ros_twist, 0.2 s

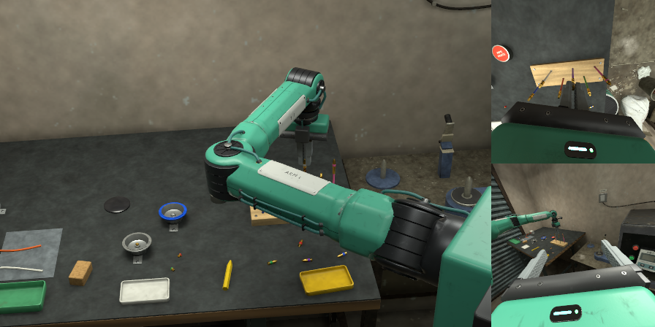R 468 -104 393, 29 96 -7, 96 -28 4, 110. L 495 695 151, 1 0 -100, 35 -94 1, 6. Camera -932 -113 1280, 68 47 -57, 54 -84 -4

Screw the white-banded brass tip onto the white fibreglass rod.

right_twist: {linear: {x: 0.000, y: 0.000, z: 0.000}, angular: {x: 0.00, y: 0.00, z: 0.00}}
right_gripper: {position: 0.110}
left_twist: {linear: {x: -0.002, y: 0.000, z: 0.001}, angular: {x: 0.00, y: 0.00, z: 2.07}}
left_gripper: {position: 0.000}
